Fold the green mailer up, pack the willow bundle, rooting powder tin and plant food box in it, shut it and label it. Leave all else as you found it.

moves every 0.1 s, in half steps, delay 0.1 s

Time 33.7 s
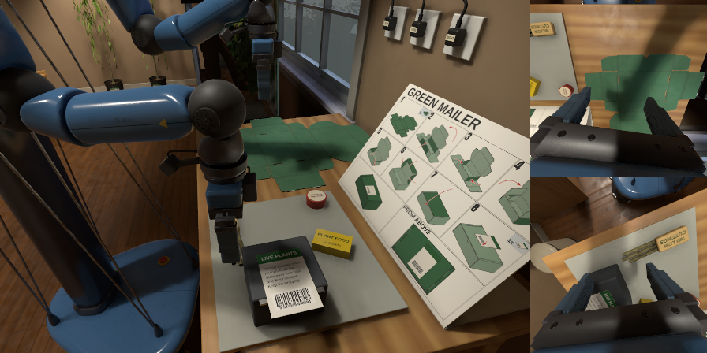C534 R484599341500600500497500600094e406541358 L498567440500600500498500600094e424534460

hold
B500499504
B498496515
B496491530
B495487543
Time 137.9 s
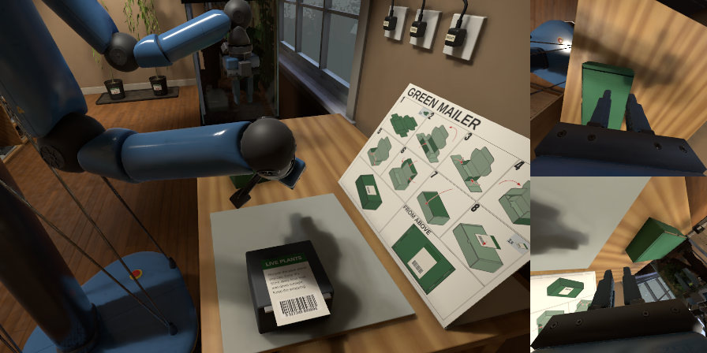C534 R506592375514566574421463548019e421558353 L481583467499600500593500537028e405543457

R496500397515538514500
R496500397515538514500
R496500397517536513500
R496498397519534512504
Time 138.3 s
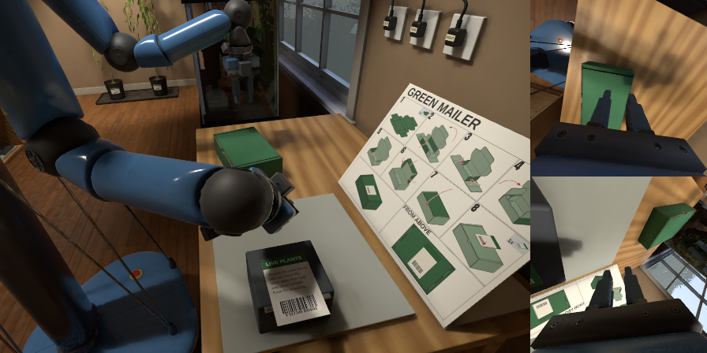C534 R505592355528560575439450562023e420558351 L481583467499600500593500537028e405543457

R496498397519534512500
R495500398520532514500
R494500396522530513500
R494500396523528512503
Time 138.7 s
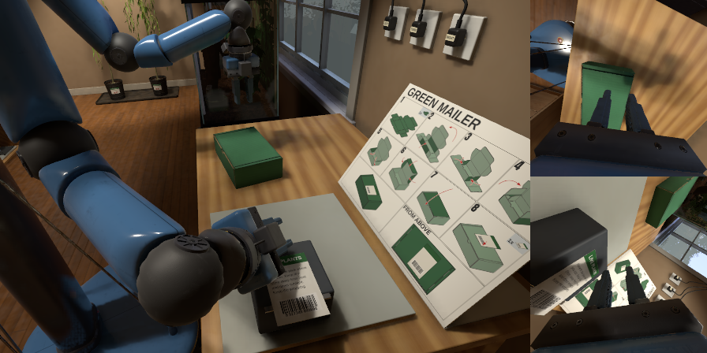C534 R504591332542551575461435566027e422557344 L481583467500600500593500537028e405543457

R494498396527526514500
R493500399530524515500
R495508410529520513500
R496518428526516512500
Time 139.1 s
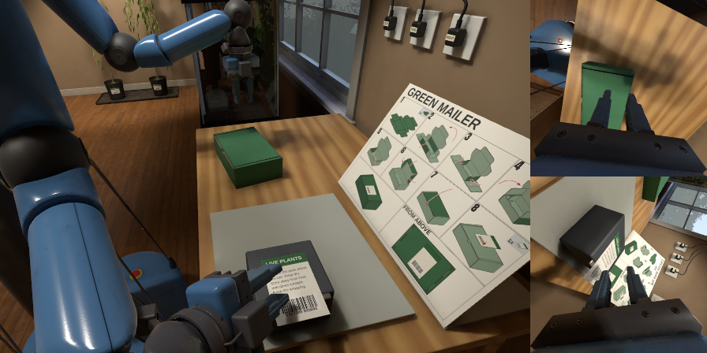C534 R502592307554538575483418554030e428551326 L481583467500600500593500537028e405543457

R498534457515510510500
R499546482505504504500
R500534496
hold
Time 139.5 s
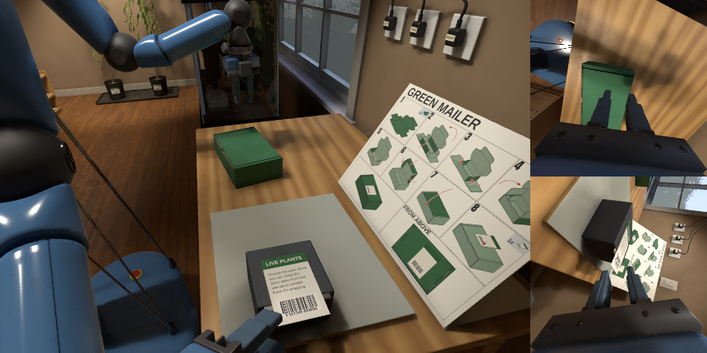C534 R501598299557532576490412546030e431546318 L481583467500600500593500537028e405543457

hold
hold
hold
hold
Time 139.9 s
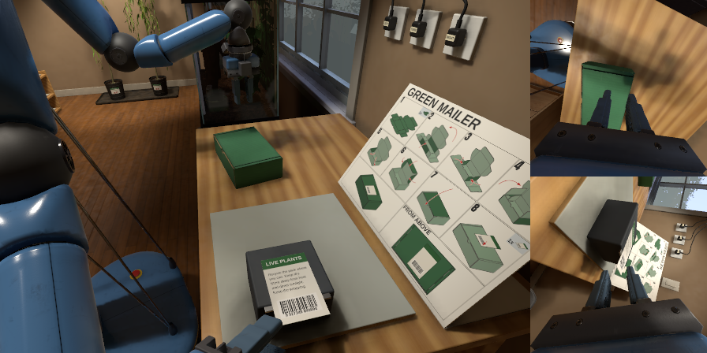C534 R501600299557533575490412546030e432546317 L481583467499600500593500537028e405543457

L498500501
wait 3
R512504512
R523510523
R523512526
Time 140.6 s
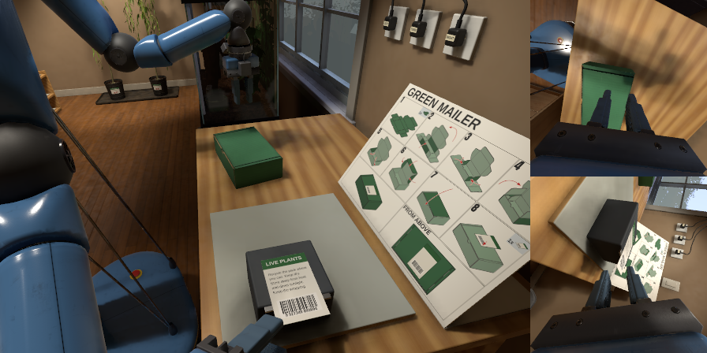C534 R502600300557533575490412546030e432546317 L481583467500600500593500537028e404543457

R518510522
R515508521
R514506520500500500484
R508490516
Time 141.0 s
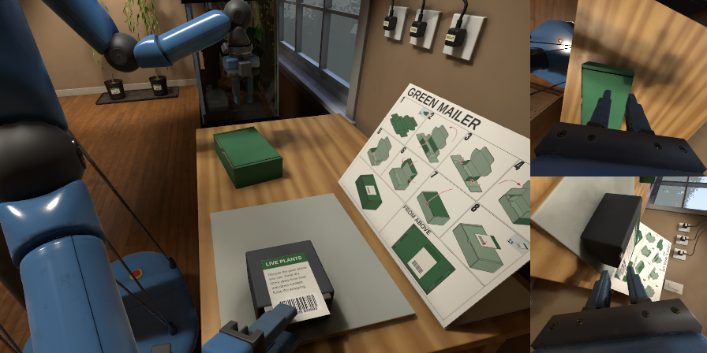C534 R507603306557533576490412546030e434547320 L481583467499600500593500537028e404543457

R500474512
R497478507
hold
hold
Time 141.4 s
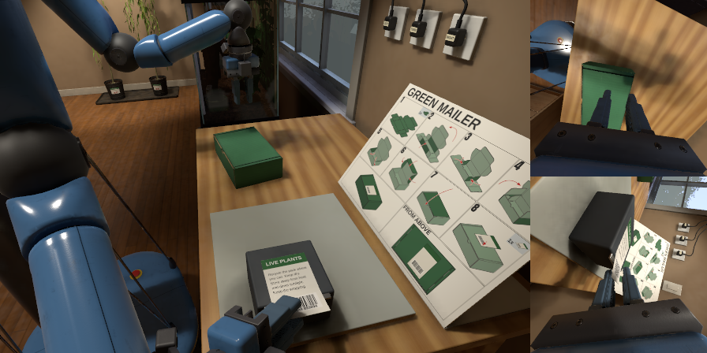C534 R507599308557533575490412546014e432549324 L481583467499600500593500537028e404543457

R500500500500500500486
hold
hold
hold
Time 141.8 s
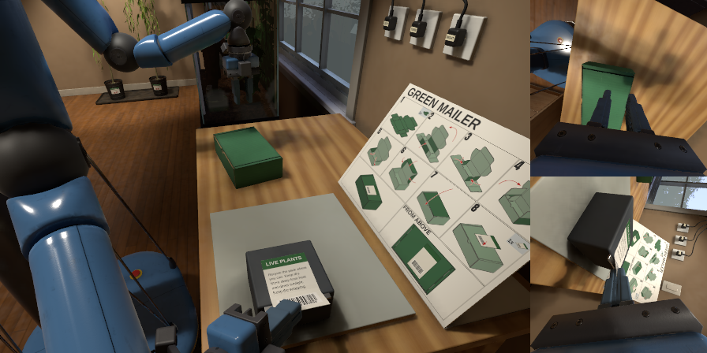C534 R507599308557533575490412546000e432549324 L481583467499600500593500537028e404543457

hold
hold
R502484499
R502464499
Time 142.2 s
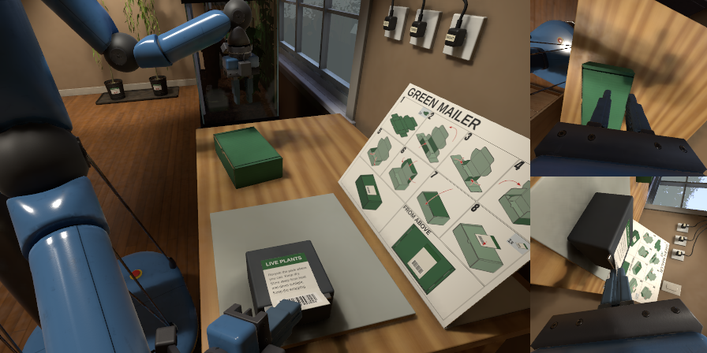C534 R507599308557533576490412546000e432549324 L481583467500600500593500537028e404543457

R500448500
R501438502
R503434510501502497500
R507436519499506494500
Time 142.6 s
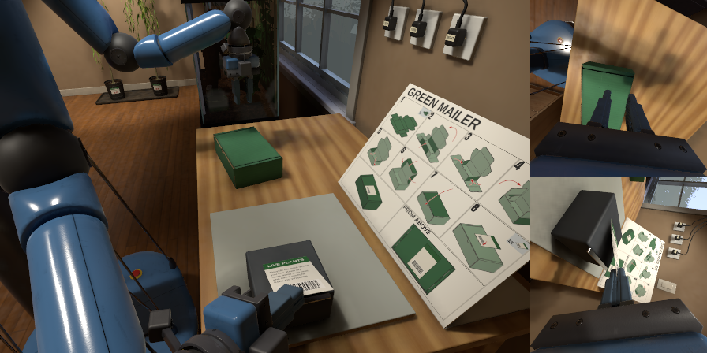C534 R508589308557534575491412547000e430551327 L481583467499600500593500537028e404543457

R519450540496512489500
R530464561493516485500
R537476581496520481500
R539484591499524479500
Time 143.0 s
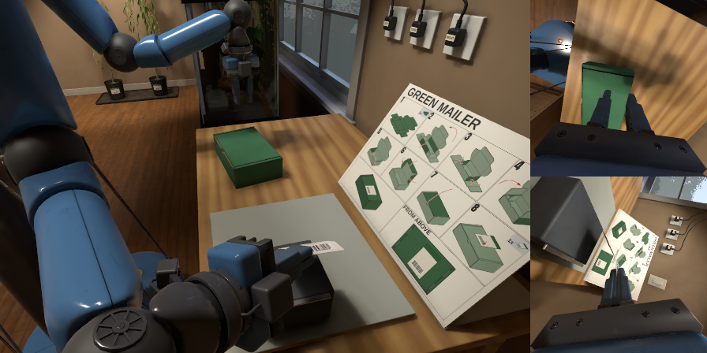C534 R513577318567532568488415552000e422556342 L481583467499600500593500537028e404543457

R537488597503524482500
R535490598507524484500
R534492599511522487500
R529494599512520488500
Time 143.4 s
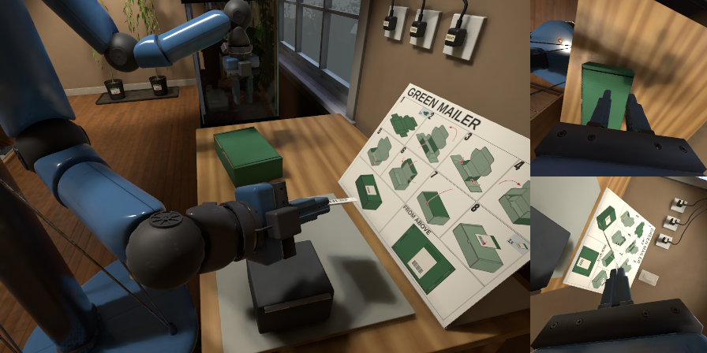C534 R521575337579522556487416552000e412558354 L481583467499600500593500537028e404543457

R525494599514520492500
R521494602516520492500
R515496603517518494500
R509500604517518497500
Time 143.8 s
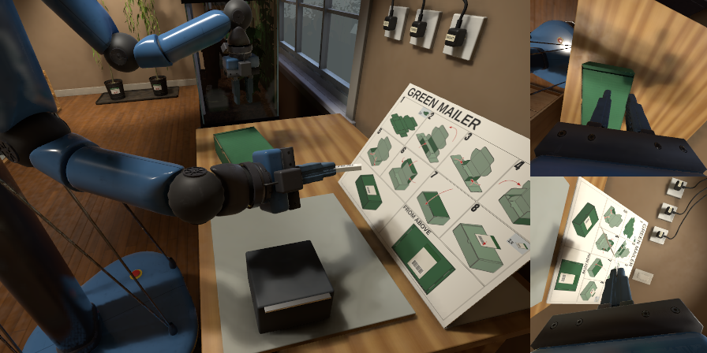C534 R527573359588511545488412545000e401558360 L481583467499600500593500537028e404543457

R502502604516518500500
R496504603517518501500
R489504602517518501500
R479508601515518505500
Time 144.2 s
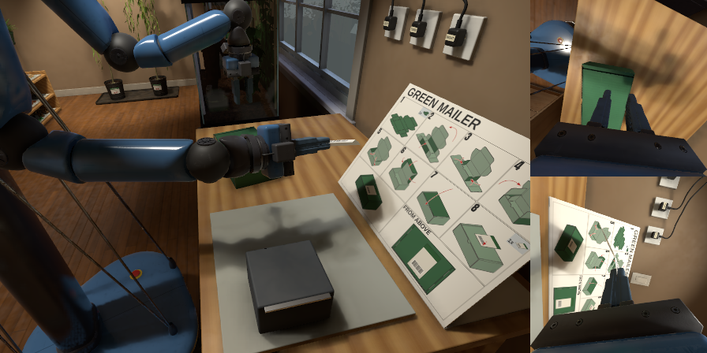C534 R528573384595505532494406533000e395557355 L481583467499600500593500537028e404543457

R468510598514520508500
R461510594516520507500
R452512587515522510500
R445514582512524512500
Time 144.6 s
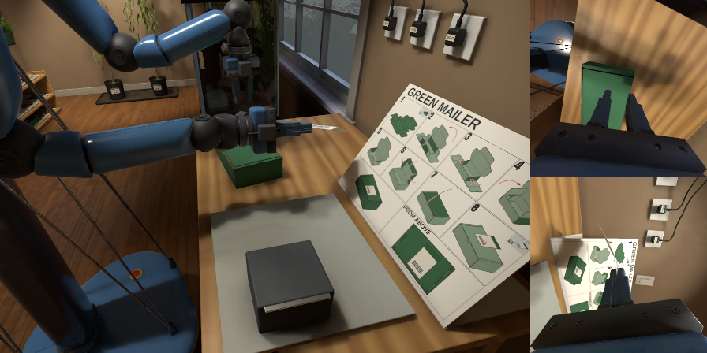C534 R522575403598507520502403524000e398558351 L481583467499600500593500537028e404543457

R437518578508526514500
R430518570507526515500
R424520564505528516500
R418522558503530517500
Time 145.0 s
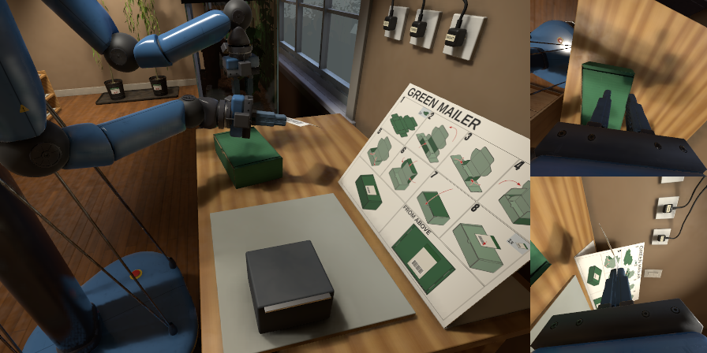C534 R507579422599517499517402514000e408559357 L481583467499600500593500537028e404543457

R414524554497534518500
R412524548490536518500
R409524543483536518500
R412522536477536516500
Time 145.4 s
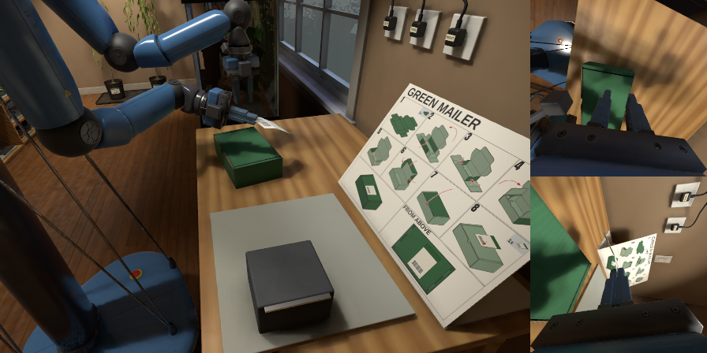C534 R487585434592528473532406512000e413557376 L481583467499600500593500537028e404543457

R445512521485524509500
hold
R502500496498502501500
hold
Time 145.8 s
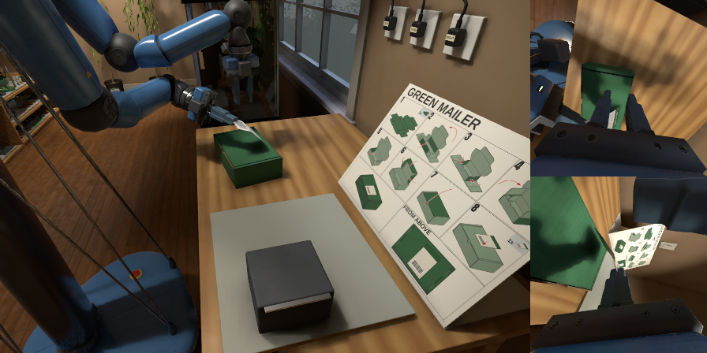C534 R477587439586530458539409515000e413554386 L481583467500600500593500537028e404543457

R502502499
R502510511500502500500
R502518515
R496522509500502500500
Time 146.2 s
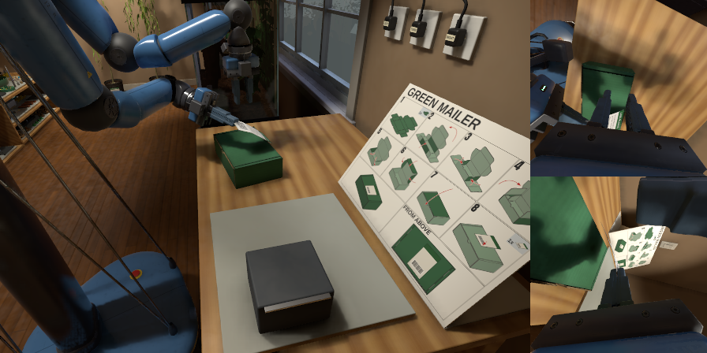C534 R478589439586529457539409515000e414553388 L481583467499600500593500537028e404543457

R490524499
R485524495
R484524493 L501502495
R487524494 L508518474
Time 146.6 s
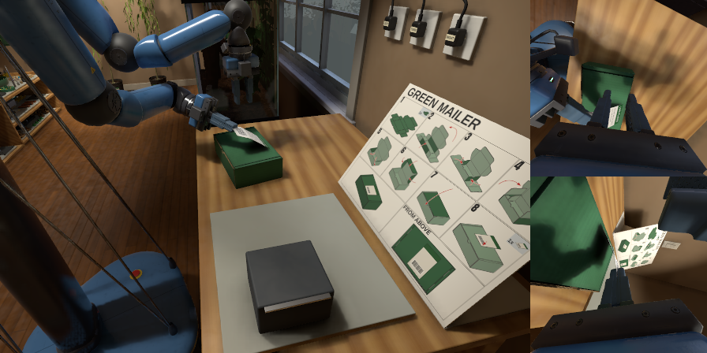C534 R475594439585529457539409515000e413553390 L481583467499600500593500537028e404543457

R490524495 L515536456
R491526496 L519544446
R493528497 L520544444
R495528499 L520542444
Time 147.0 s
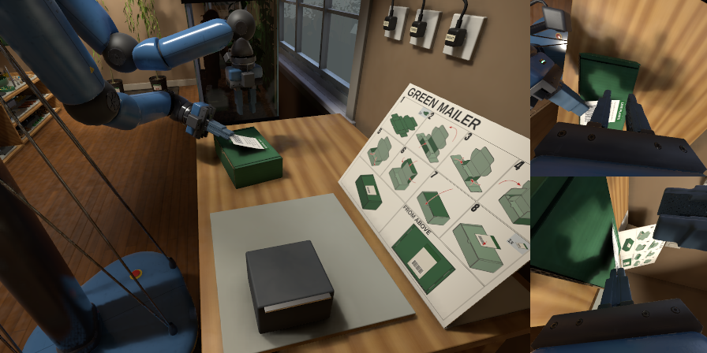C534 R473599438585529457539409515000e413552390 L484590459499600500593501537028e405543454

R497524499 L516542446
R499514498 L513542452
L510540459
R500502500 L507536465
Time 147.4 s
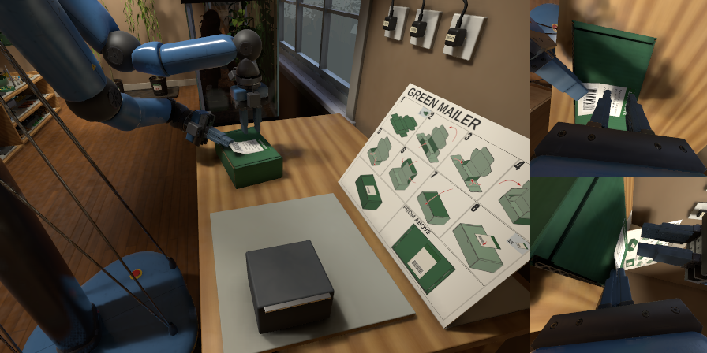C534 R473604438585529457539409515000e413552392 L488601446499600500593501537028e409541448

L505534474
L502530485
R500498500500500500514 L500524496
R500490500 L500516500
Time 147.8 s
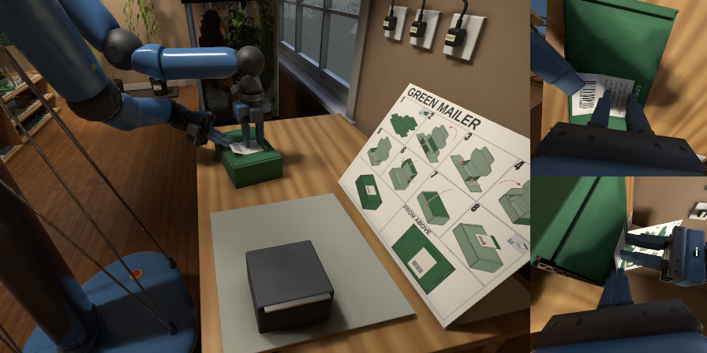C534 R473604438585530457539409515000e413552392 L489607441499600500593501537029e410540447

R498484501
R498486501
R496488500
R480488494
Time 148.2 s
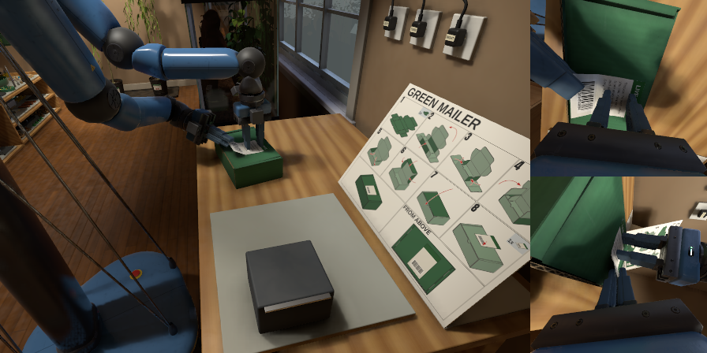C534 R473603438585530457540409515013e413552391 L489608441499600500593501537029e410539447

R465484484499500498514
R469486467
R486492450498500501522 L498510501
R500498434 L498496501
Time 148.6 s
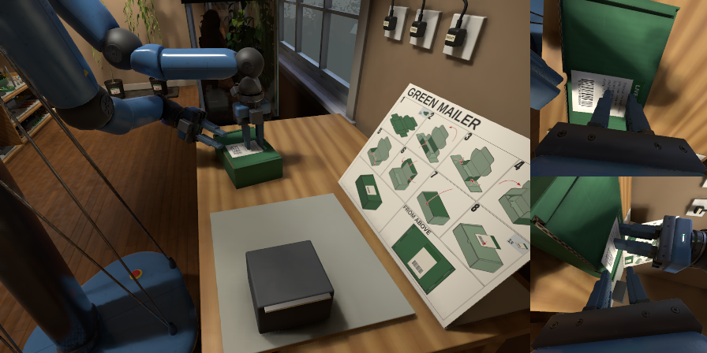C534 R466600433585529457539409515035e411555381 L489608441501600500593499537028e410540447

R505500431 L495482499
R507496446 L476478491
R506494464 L455486483
R506492471 L452500482
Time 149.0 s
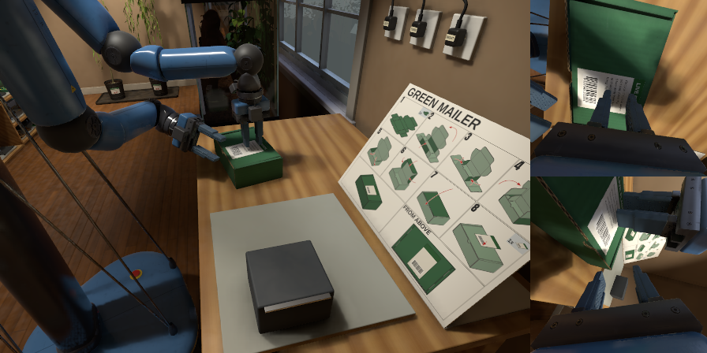C534 R468600421585530457540410516050e410558370 L487605440500600500593500537028e407542446

R507492473 L464508487
R509494472 L480520491
R510496473 L493522497
R506498483 L500484500
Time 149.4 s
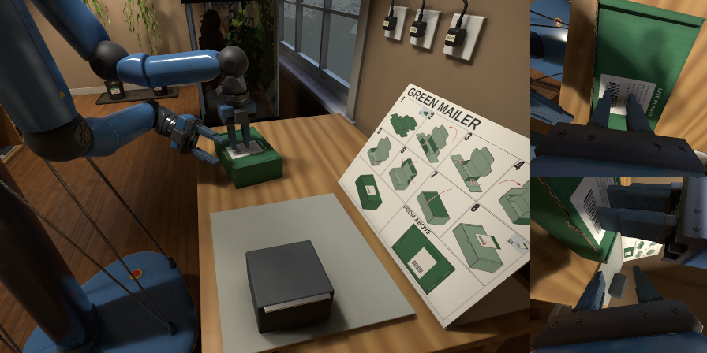C534 R469598415585530457539409516050e409558364 L479607437500600500593500537028e400546446

R501498495 L499442503500500500521
L496428516
L492430533500500500540
L490432538500500500540
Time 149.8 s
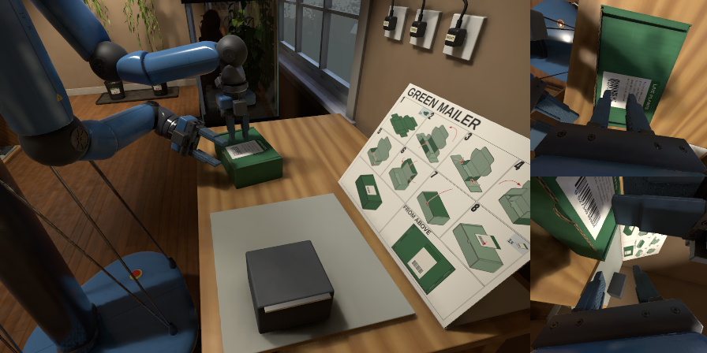C534 R470598412585529457539409516050e409559362 L478596439500600500593500537028e399547447

L491440536500500500540
L496464521500500500531
L500488507
hold
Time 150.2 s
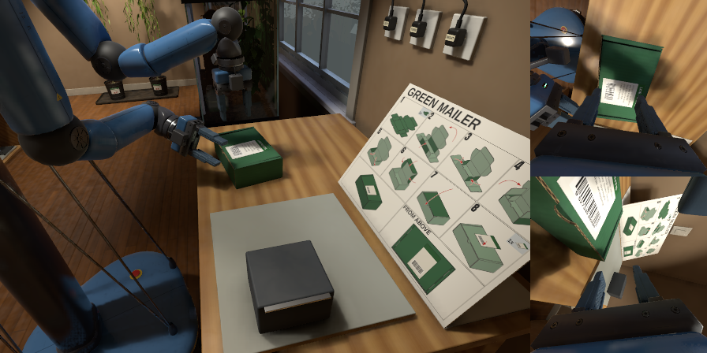C534 R470598412585529457539409516050e409559362 L477586445501600500593499537068e399547449

hold
R500500500
hold
hold
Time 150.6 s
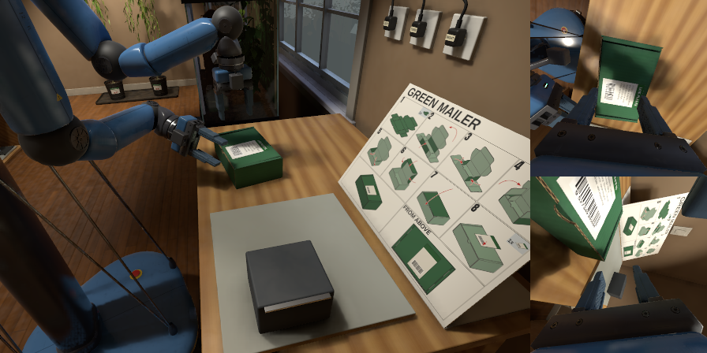C534 R470598412585529457539409516050e409559362 L477586446500600500593500537070e399547449

hold
hold
hold
hold
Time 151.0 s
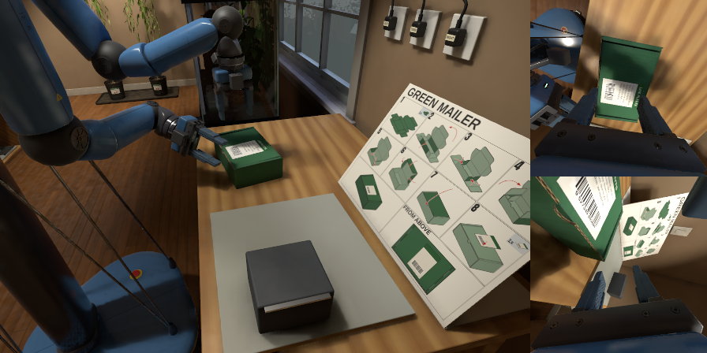C534 R470598412585529457539409516050e409559362 L477586446500600500593500537070e399547449

hold
hold
hold
hold
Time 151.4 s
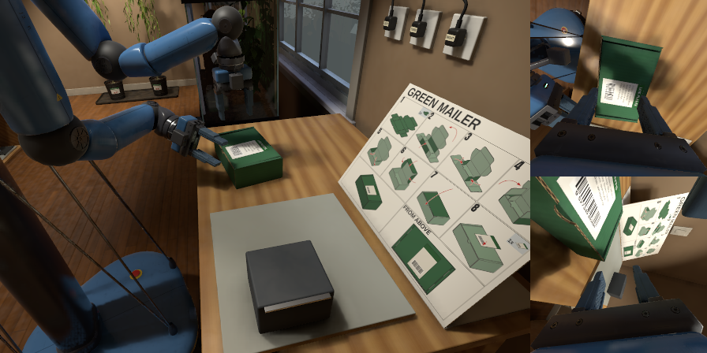C534 R470598412585529457539409516050e409559362 L477586446500600500593500537070e399547449

done
